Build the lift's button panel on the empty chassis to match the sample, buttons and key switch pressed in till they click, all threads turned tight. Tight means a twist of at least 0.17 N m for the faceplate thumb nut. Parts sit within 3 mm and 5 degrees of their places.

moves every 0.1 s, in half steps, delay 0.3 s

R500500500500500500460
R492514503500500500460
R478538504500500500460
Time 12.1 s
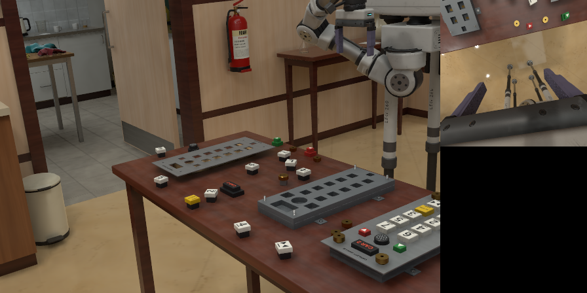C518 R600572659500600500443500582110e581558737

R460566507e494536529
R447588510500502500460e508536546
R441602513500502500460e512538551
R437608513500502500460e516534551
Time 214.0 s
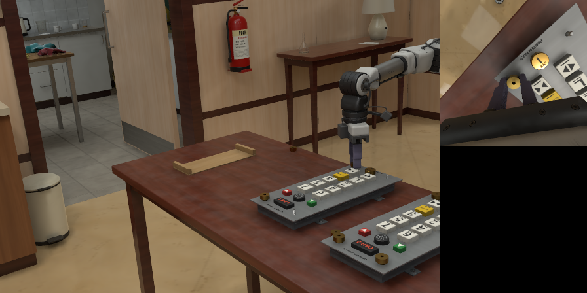C518 R587643609500600500494500400023e663577661

R498500500500616500500e498494496
R498500500502616500500e496504500
R498500500502618498500
R498500500500610498500e499484494
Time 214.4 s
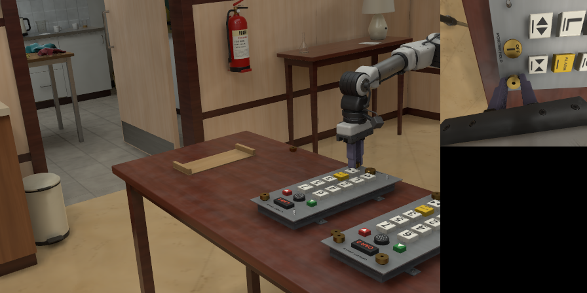C518 R587643609500600500420500440023e663574660

R498500500500570500500
hold
hold
hold
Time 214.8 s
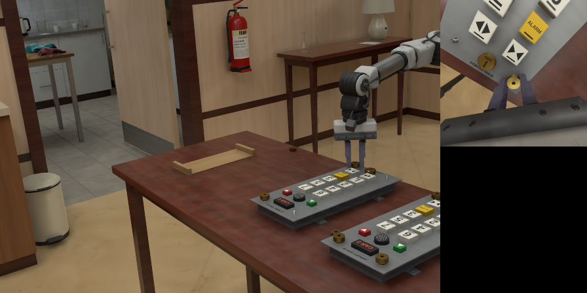C518 R587643609500600500402500520023e663572659

R498500500500500500510
R498500500500500500508
hold
hold
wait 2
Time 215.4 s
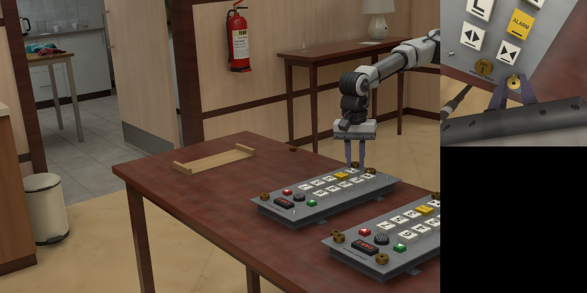C518 R587643609500600500405500532023e663571659

R502500500500474500500
R502500500500426500500
R500500500500394500500
R498500502500384500500
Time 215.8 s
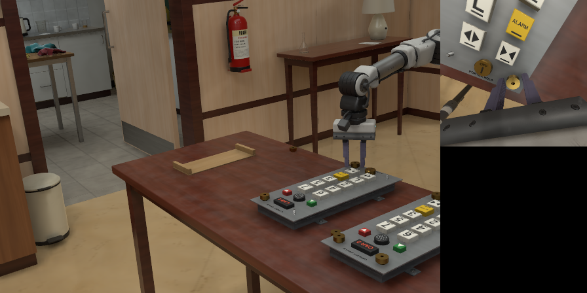C518 R587643609500600500404500529031e663571658

R500500500498384500500
R500500500498384500500
R500502500500384500500
R500502500500382500500
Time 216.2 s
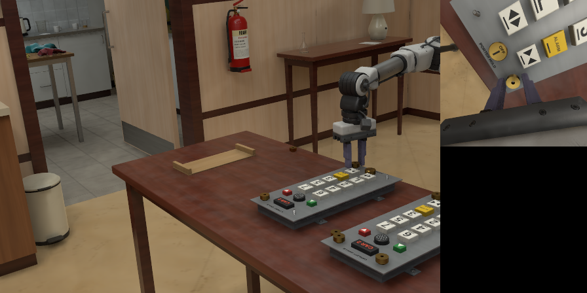C518 R587643609500600500411500455031e662577660

R500500500500382502500
R500500500500384500500e499534508
R500500500500384500500
R500500500498382500500
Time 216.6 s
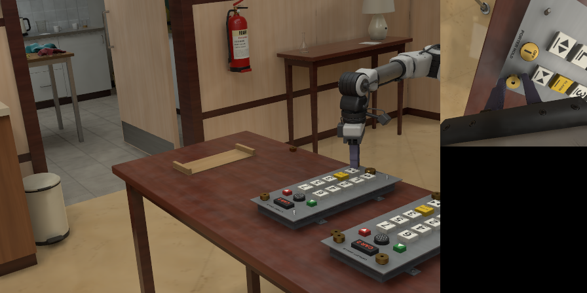C518 R587643609500600500477500403031e662583662

R500500500498382500500
R500500500500384500500
R500500500500384500500
R500500500500382500500
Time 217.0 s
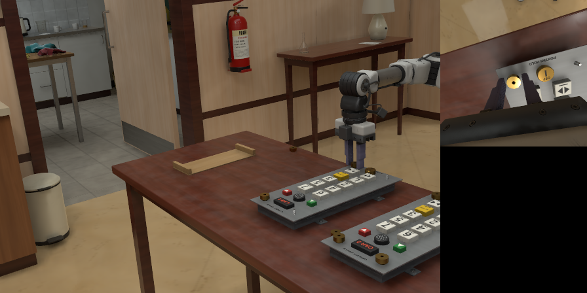C518 R587643609500600500551500414031e661589663

R500500500500382500500
R500500500500384500500
R500500500498384500500
R500500500500382500500
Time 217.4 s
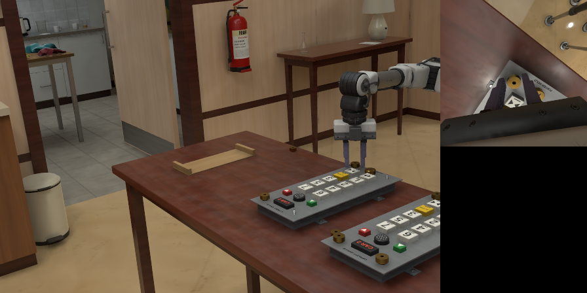C518 R587643609500600500600500495031e660594663

R500500500500382500500e500498500
R500500498500384500500e502484500
R500500500500384500500
R500500502500384500500
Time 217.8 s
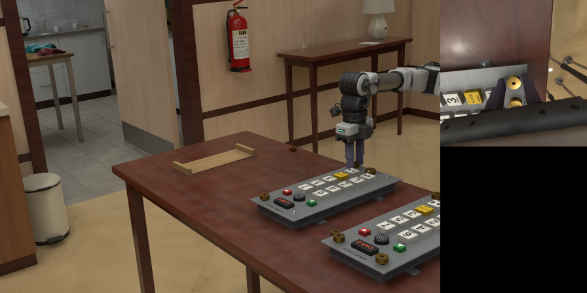C518 R587643609500600500568500573031e660597663

R500500500500410500486
R500500500500454500500
hold
hold
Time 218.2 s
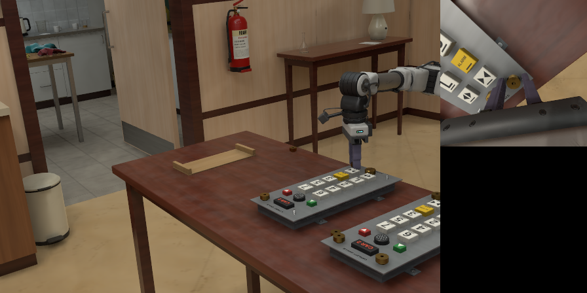C518 R587643609500600500491500600031e660597663

hold
hold
R500500500500528500500
R500500500500574500500
R500500500500604500500
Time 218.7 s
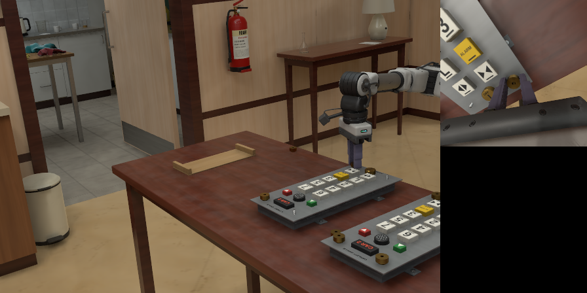C518 R587643609500600500479500598023e660598663

R500500500500614500500
R500500500500616500500
R500500500500618500500
R500500500500618500500
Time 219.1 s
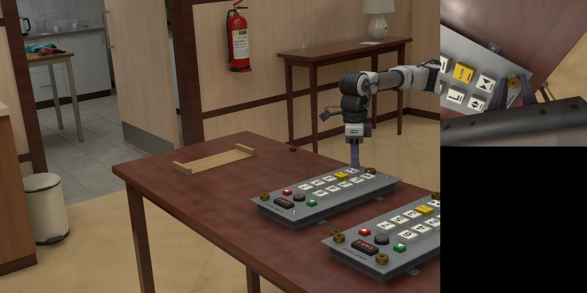C518 R587643609500600500535500594023e660595663

R500500500500618500500
R500500498500616500500
R498500498500616500500
R498500498500618498500
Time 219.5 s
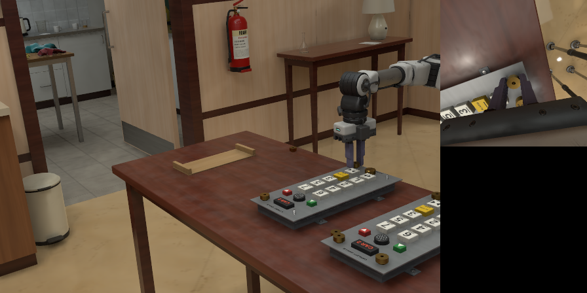C518 R587643609500600500594500533023e661591663

R498500498500618500500
R498500498500616500500
R498500498500616500500
R498500500500618500500
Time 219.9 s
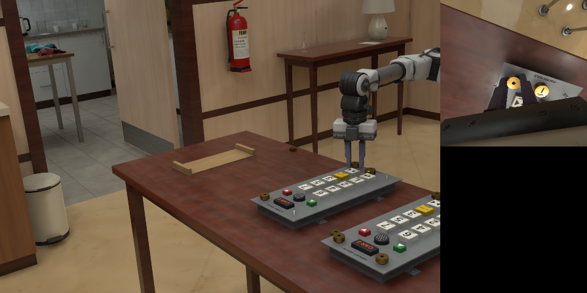C518 R587643609500600500586500449023e662586662

R498500500502618500500
R498502500502616500500
R498500500502616500500
R498500500502618500500e499478492
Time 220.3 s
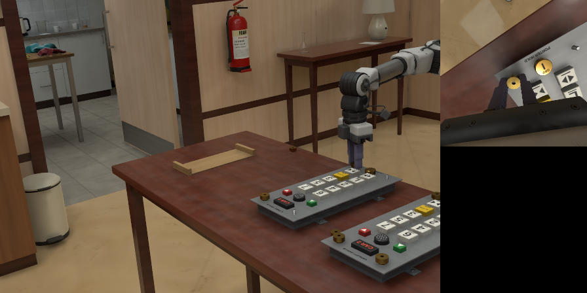C518 R587643609500600500516500401023e663580661

R498500500502618500500e498504500
R498500500502618500500
R498500500502616500500e500492498
R498500500502616500500e498506502
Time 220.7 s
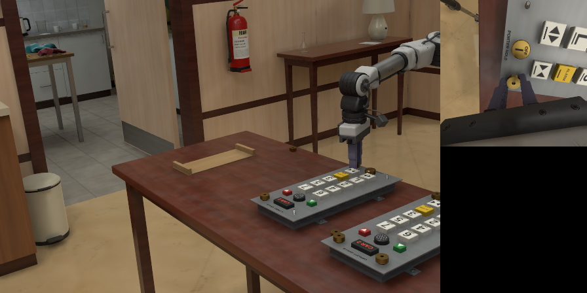C518 R587643609500600500435500424023e663573659

R498500500500618500500
R498500500500592500500
R498500500500544500500
R498500500500512500500
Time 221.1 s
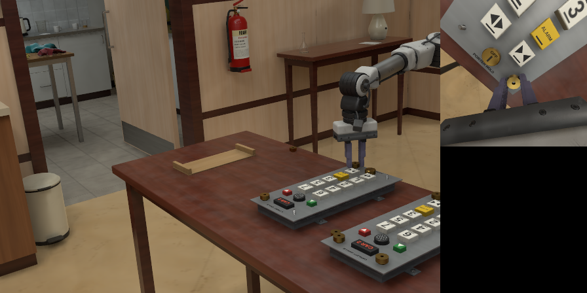C518 R587643609500600500400500501023e663574659

hold
hold
R498500500500498500510
R498500500500498500508
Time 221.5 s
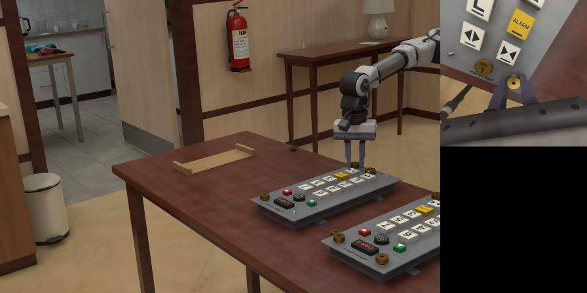C518 R587643609500600500405500532023e663571658

hold
hold
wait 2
R502500500500474500500
R502500500500428500500e499528510
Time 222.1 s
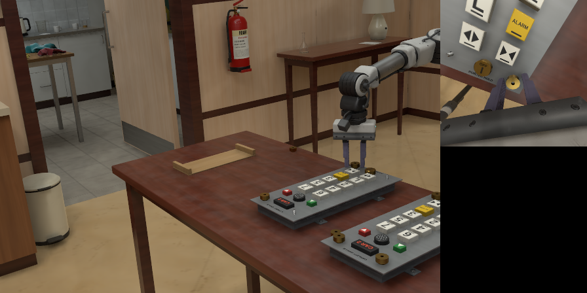C518 R587643609500600500405500531031e663571658

R500500500500394500500
R500502502500384500500
R500502502500384500500
R500500500500384500500
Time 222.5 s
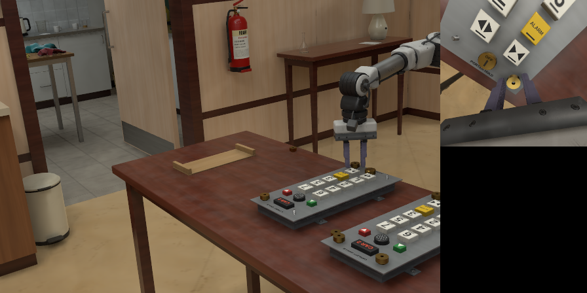C518 R587643609500600500400500497031e663574659

R500500498500382500500
R500500500500382500500
R500500500498384500500
R500500500498384500500
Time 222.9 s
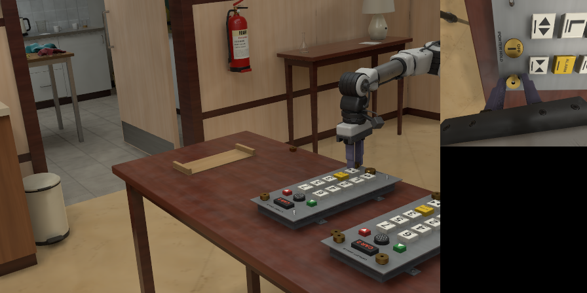C518 R587643609500600500438500422031e662580661

R500500500500382500500e494534504
R500500500500382500500
R500500500498384500500
R498500500498384500500
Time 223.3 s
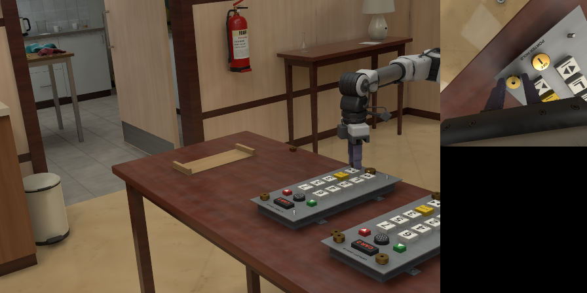C518 R587643609500600500520500402031e662586662

R500500500500384500500
R500500500500382502500
R500500500500382500500
R500500500500384500500
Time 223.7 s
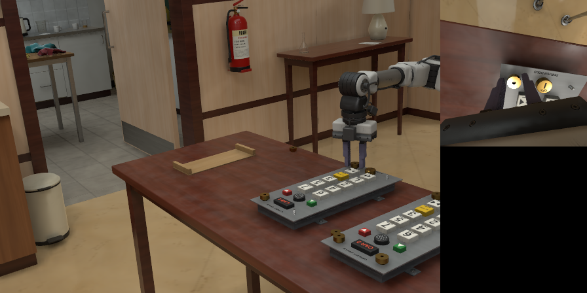C518 R587643609500600500588500453031e661592663

R500500500498384500500
R500500500500382500500
R500500500500382500500
R500500500500384500500e500484498
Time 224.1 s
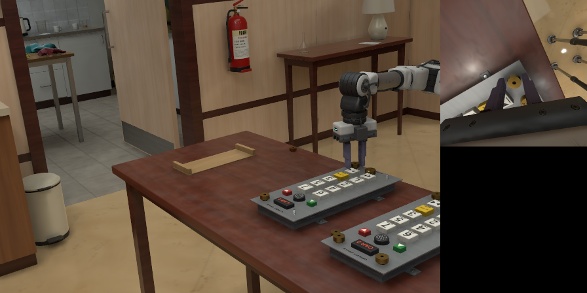C518 R587643609500600500593500537031e660596663

R500500500500384500500
R500500500500384500500
R500500500500408500486
R500500500500454500500
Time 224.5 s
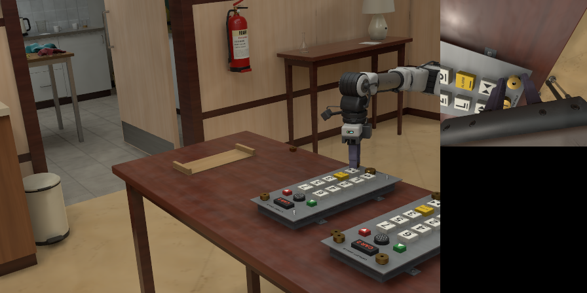C518 R587643609500600500541500591031e660597663

hold
hold
hold
hold
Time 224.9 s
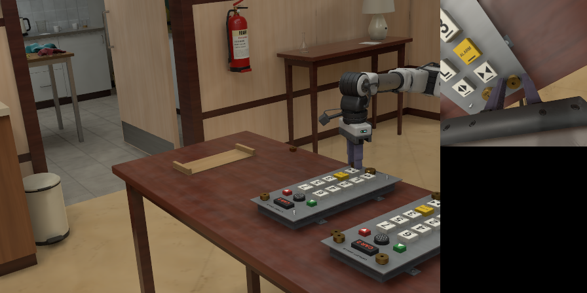C518 R587643609500600500479500598031e660598663

R500500500500526500500
R500500500500574500500
R500500500500606500500
R500500500500614500500
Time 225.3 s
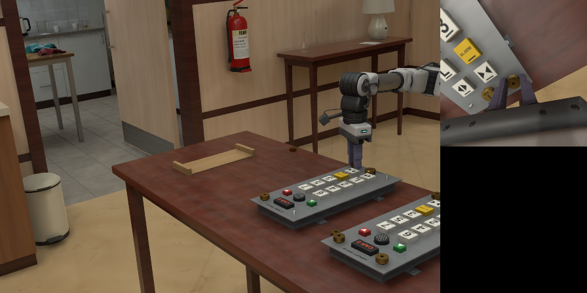C518 R587643609500600500479500598023e660598663

R500500500500616500500
R500500500500618500500
R500500500500618500500
R500500498500616500500
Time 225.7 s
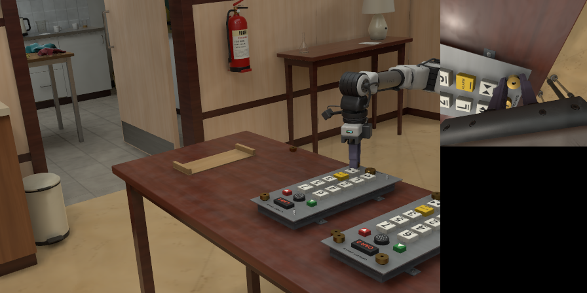C518 R587643609500600500554500584023e660595663

R500500498500616500500
R498500498500618500500
R498500498500618498500
R498500498500616500500
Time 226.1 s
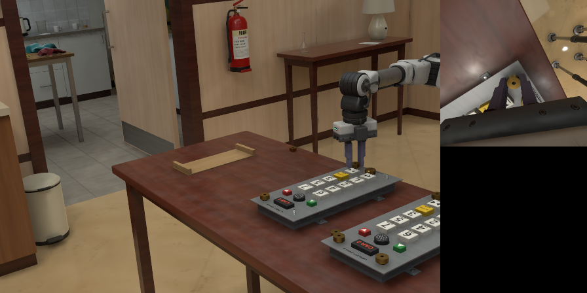C518 R587643610500600500599500512023e661590663

R498500498500616500500
R498500498500618500500
R498502498500618500500
R498502498502616500500
